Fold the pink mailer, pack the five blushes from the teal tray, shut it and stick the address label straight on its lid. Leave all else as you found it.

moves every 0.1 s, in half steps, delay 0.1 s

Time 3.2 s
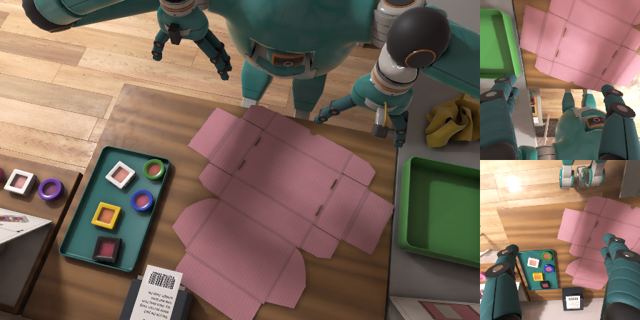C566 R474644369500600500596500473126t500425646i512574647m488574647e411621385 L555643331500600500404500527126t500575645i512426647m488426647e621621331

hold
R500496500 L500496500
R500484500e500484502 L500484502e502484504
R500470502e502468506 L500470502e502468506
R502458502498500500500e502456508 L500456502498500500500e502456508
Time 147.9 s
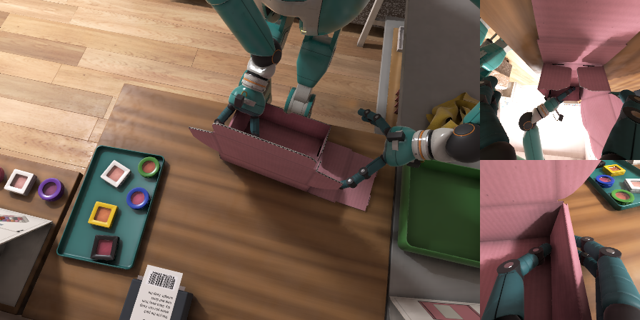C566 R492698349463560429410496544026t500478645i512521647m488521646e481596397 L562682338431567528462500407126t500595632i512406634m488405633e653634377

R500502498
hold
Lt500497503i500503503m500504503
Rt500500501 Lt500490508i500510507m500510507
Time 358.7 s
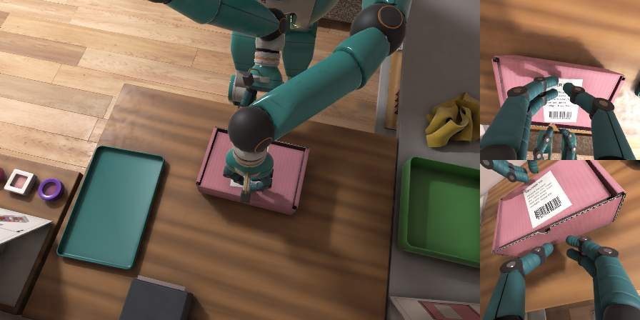C566 R508689358490567427415533542019t500481646i512517647m488518647e466600380 L503676317499600499401499512007t500513646i512490646m488490647e560620366

R389462534519490473500e323432559 L499496517500438500500
R401462519523504467500e327438583 L501494516499436503500
R416466502530520461500e341462599 L504498518499436503500e518516498
R434470483533532458500e374476597 L503496516499438503500e513516500
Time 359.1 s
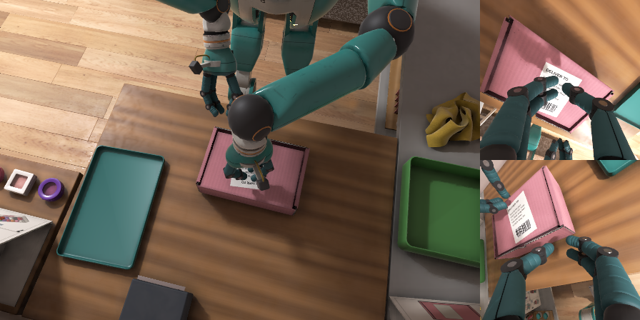C566 R486681364507578438424544547018t500482646i512517647m488518647e432586392 L503675321499600498406498466005t500512645i512490646m488490647e565621365

R445474472533538458500 L501496516501438502500e510510499
R456478468531542461500 L501500516501436502500
R460478467531542461500 L501498516500436500500
R461478469531542461500 L501496516500438500500
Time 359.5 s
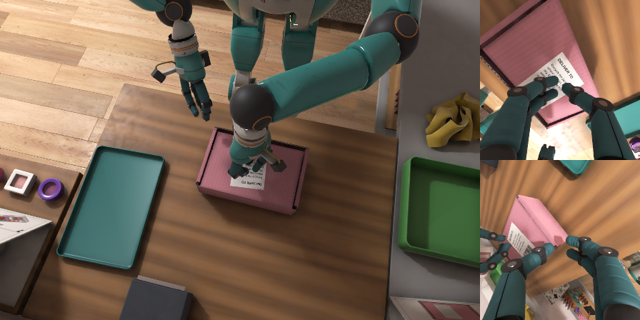C566 R475676359517587454456548576018t500482646i512517647m488518647e412581409 L503674325499600497432497427005t500512645i512490646m488490647e568624365

R461478469531542461500 L500496519499438503500
R460478467531542461500 L502496518499436503500
R460478467531542461500 L503496516501438502500
R472484478524532469500 L502498512500454500500
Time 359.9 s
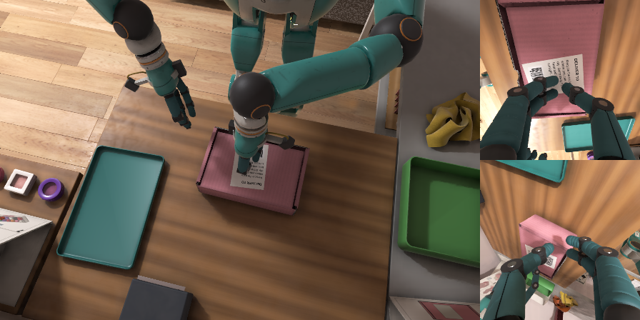C566 R467671352531589467496536593018t500482646i512517647m488518647e406579417 L503672328499600496472495404005t500512645i512490646m488490647e570625365

R489494491512514486500 L500500506500478500500
hold
hold
R501502502
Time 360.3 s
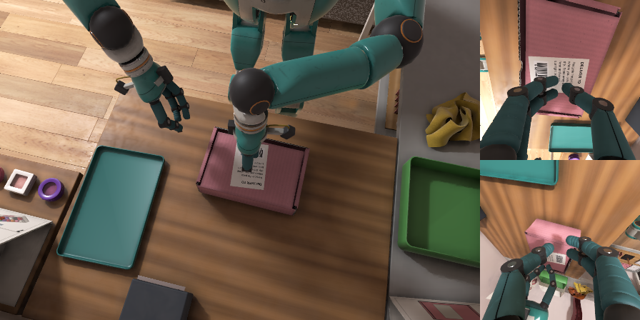C566 R464669350536589471509528596018t500482646i512517647m488518647e404581419 L503672330499600496487495401005t500512645i512490646m488490647e571626365

hold
Lt500501500i500499500m500499500
L500506500t500509500i500491500m500490500
L502514499t500518500i500482500m500482500
L504520501502500499500t500524500i500478500m500479500
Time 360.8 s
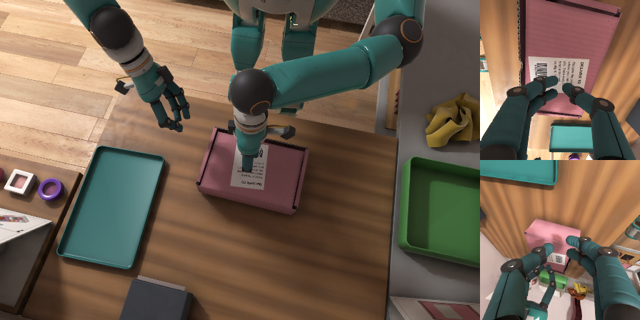C566 R464670350536589471509528596018t500482646i512517647m488518647e404581419 L503673330499600496487496401009t500514646i512488646m488488647e571626365

L504522499t500523500i500476500m500476500
L502520499
L502518499m500490500
L503518501
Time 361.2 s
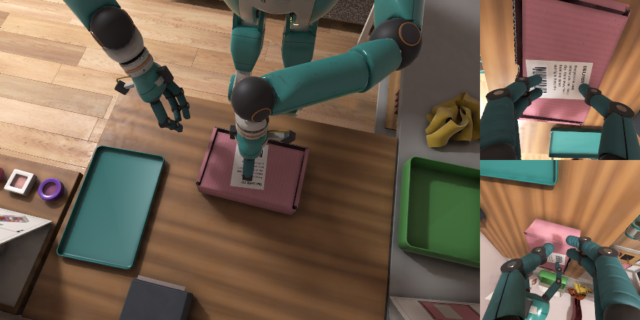C566 R464670350536589471509528596018t500482646i512517647m488518647e404581419 L504677329500600497487497401062t500540646i512462647m488462647e571628365

L500518500
L500512500
hold
hold
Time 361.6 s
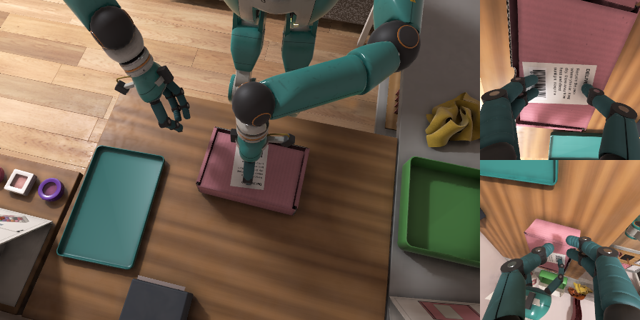C566 R464670350536589471509528596018t500482646i512517647m488518647e404581419 L504680329500600497487496401067t500543646i512458646m488458647e571630366

hold
L500504500503500501500
L500508500
L500510500502500499500
hold
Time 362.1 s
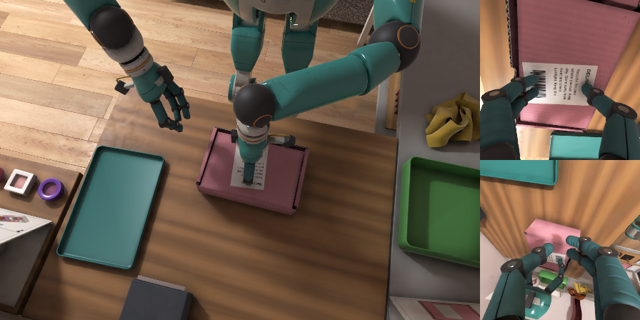C566 R464670350536589471509528596018t500482646i512517647m488518647e404581419 L504681329499600498487497401067t500543646i512458646m488458647e571630366

L500506500
hold
L500504500
Lt500501500
hold
Lm500499500
hold
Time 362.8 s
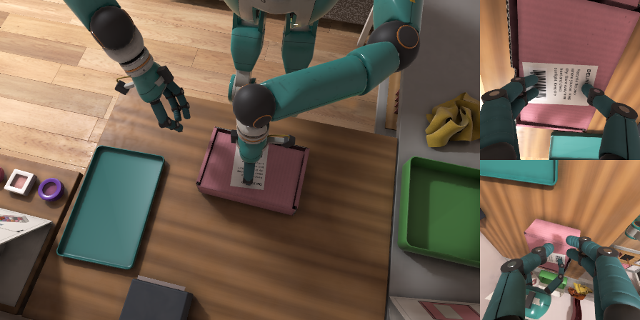C566 R464670350536589471509528596018t500482646i512517647m488518647e404581419 L504681330499600498487498401068t500543645i512458646m488458646e571630366

hold
L498504501
L496504499500502500500
L494504500500506500500
L492502501502508499500
L492504501502510499500
L492504501500510500500
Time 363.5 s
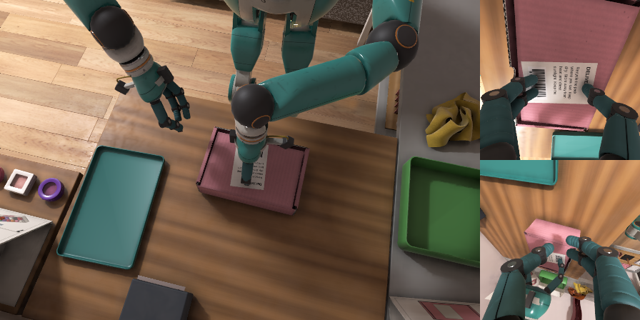C566 R464670350536589471509528596018t500482646i512517647m488518647e404581419 L504681329499600498483498401069t500543645i512458646m488458646e570630366

L494504500500508500500
L493504498500508500500
L493504498499508498500m500501500
hold
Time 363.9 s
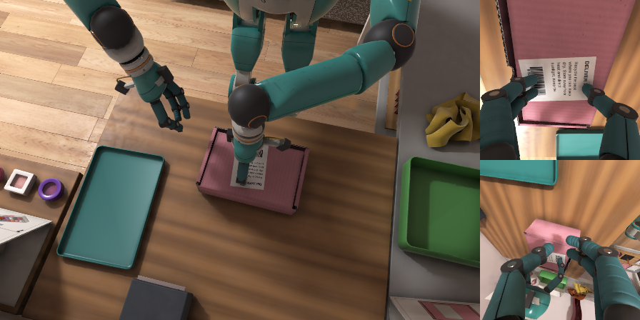C566 R464670350536589471509528596018t500482646i512517647m488518647e404581419 L502681329499600498477497403069t500543645i512458646m488457646e569629366

L498504501502502499500
hold
hold
L501494502500498500500
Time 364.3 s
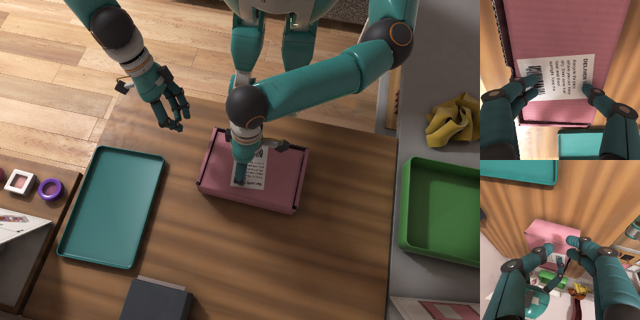C566 R464670350536589471509528596018t500482646i512517647m488518647e404581419 L502681329499600498475498403069t500543645i512458646m488458646e568629366

L503484503500494500500
L511478501500486500500t500499500
L517480501500478500500
L513488500500484500500
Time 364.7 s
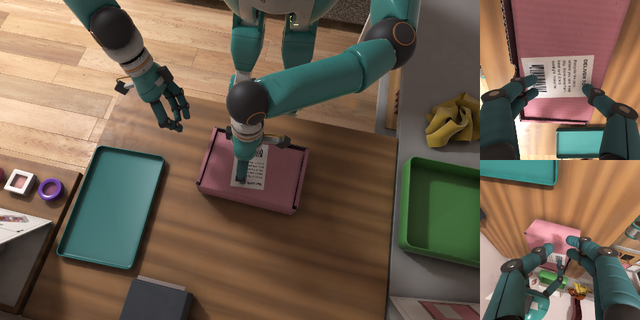C566 R464670350536589471509528596018t500482646i512517647m488518647e404581419 L502678330499600498480497402069t500544645i512458646m488458646e569628365

L504496501
hold
hold
Lt500496502i500502501m500502501
Lt500477505i500509505m500508505
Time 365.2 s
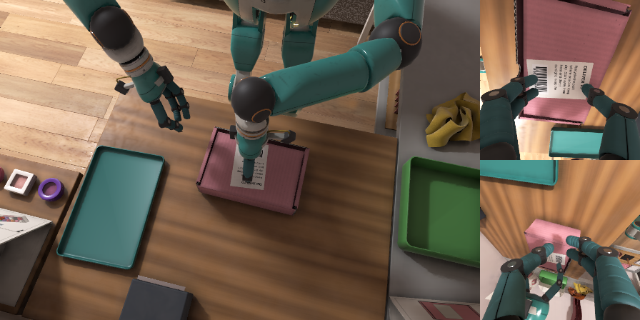C566 R464670350536589471509528596018t500482646i512517647m488518647e404581419 L504676330500600497487497401068t500543645i512458646m488458646e571628365

Lt500454502i500520508m500520508
Lt500437492i500527507m500527507
Lt500439479i500526504m500526504
Lt500460480
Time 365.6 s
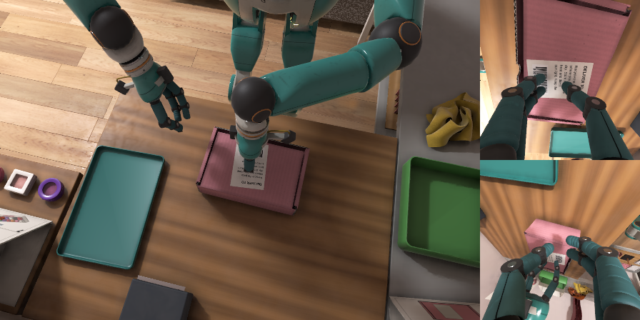C566 R464670350536589471509528596018t500482646i512517647m488518647e404581419 L504676330500600498487498401011t500501650i512473655m488473655e571628365

Lt500477485i500511499
Lt500481487m500512498
Lt500482487i500511498
L499502492t500484489i500513498m500513498
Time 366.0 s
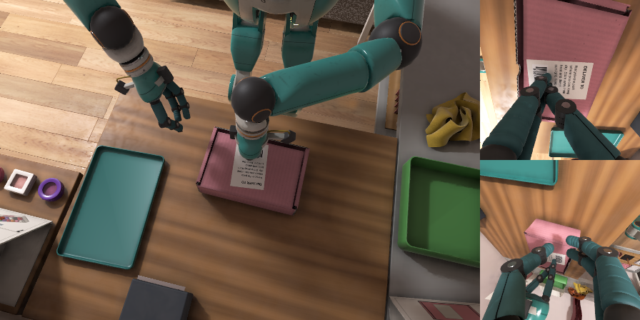C566 R464670350536589471509528596018t500482646i512517647m488518647e404581419 L504676330500600498487497401000t500479643i512478657m488477658e571628365

L498502473t500483488i500513498
L497504470t500484489
L496508480498500501500t500482487
L499510492t500484489m500513498
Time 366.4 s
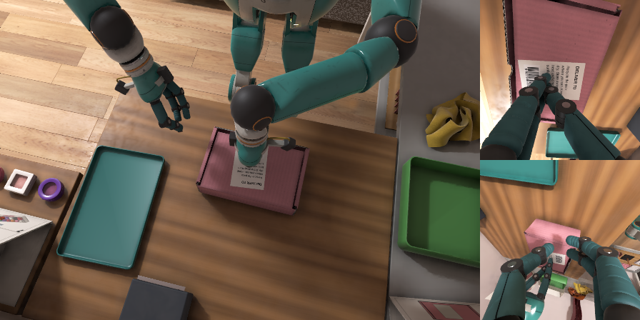C566 R464670350536589471509528596018t500482646i512517647m488518647e404581419 L504677325500600498487498401000t500479643i512477657m488477657e568626365

L501506497t500483488
Lt500484489
Lt500483488
Lt500484489
L500502500t500483488
L500504500t500484489
L500506500t500483488
Lt500484489
Lt500483488
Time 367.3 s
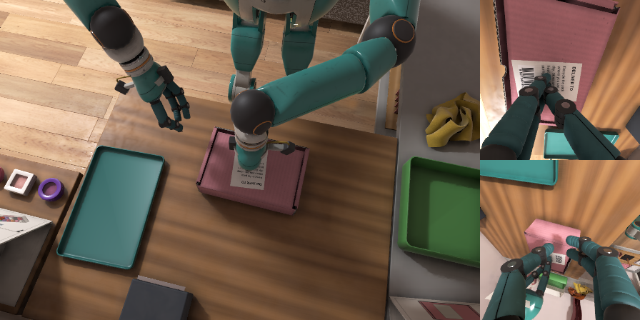C566 R464670350536589471509528596018t500482646i512517647m488518647e404581419 L504678324499600497487497401000t500478643i512477657m488477657e568627366

Lt500484489
Lt500483488
Lt500484489
Lt500483488
Lt500484489
Lt500483488
Lt500484489
Lt500483488
Lt500484489
L497506499499504498500t500483488
L496506499499506498500t500484489
L494504500500506500500t500483488
L492504501498506501500t500485489
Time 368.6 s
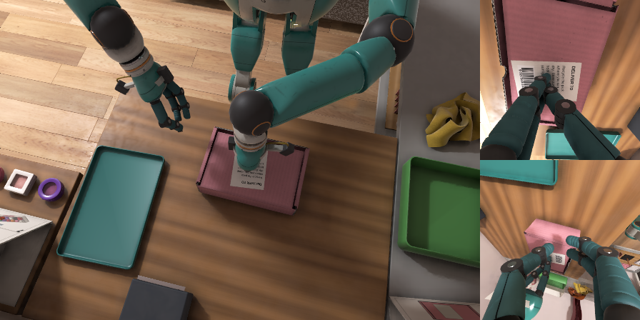C566 R464670350536589471509528596018t500482646i512517647m488518647e404581419 L503678324500600497485497401000t500478643i512477657m488477657e567626366

L491504499498506501500t500483488
L492506501500506500500t500484489
L492506501500504500500t500482487
L492504501498506501500t500484489
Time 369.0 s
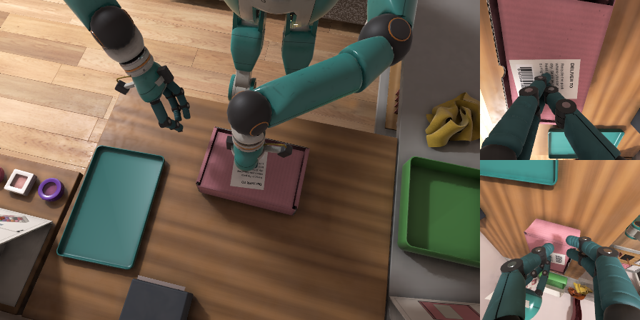C566 R464670350536589471509528596018t500482646i512517647m488518647e404581419 L502678324499600497480497402000t500478643i512477657m488477657e566626366

L493504498498506501500t500483488
L493504498500506500500t500484489
L491504499500506500500t500483488
Lt500485489
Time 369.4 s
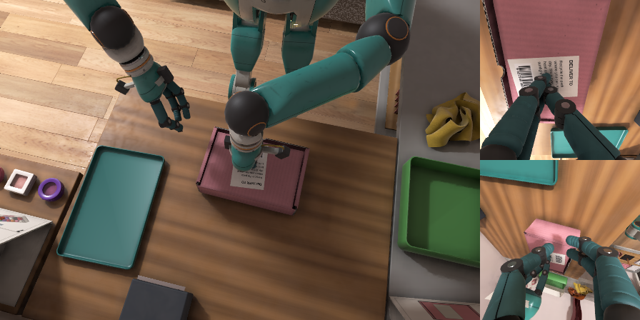C566 R464670350536589471509528596018t500482646i512517647m488518647e404581419 L501678324499600498476497403000t500478643i512477657m488477657e564626366

Lt500484488
Lt500485489
Lt500482488
Lt500483488
